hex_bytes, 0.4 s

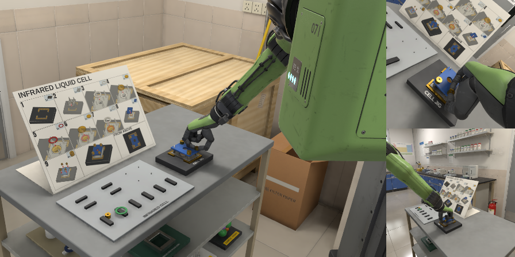R 55 613 1143, 0 100 0, -91 0 42, 2, tips 17 34 106, 19 59 109, 6 45 69, -10 41 62. Base. Camera 658, 3 42 91, 100 -7 0

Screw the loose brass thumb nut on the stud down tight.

800800800800800800EEA8027A18157F688181A800800800800800800800800800
